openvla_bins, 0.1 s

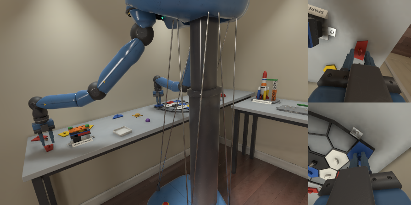R 45 10 1505, 7 96 26, -98 3 18, 12. L -590 220 902, 8 96 26, -75 23 -61, 34. Base. Camera 445, -8 -96 -26

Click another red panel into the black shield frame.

128 129 129 128 128 128 0 127 128 128 128 128 128 91 128 128 128
